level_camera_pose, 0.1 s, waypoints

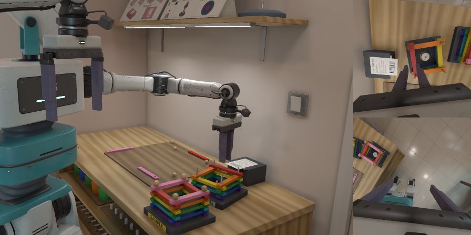R -224 167 764, 0 100 0, -49 0 -87, 128. L 200 443 1245, 0 100 1, -67 1 -74, 27. Base. Camera 572, 1 23 97, 100 -3 0
R444542441500600500451500413128 L550611561500600501433501426027 B500500500

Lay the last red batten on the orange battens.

L546608579500600500435500424027
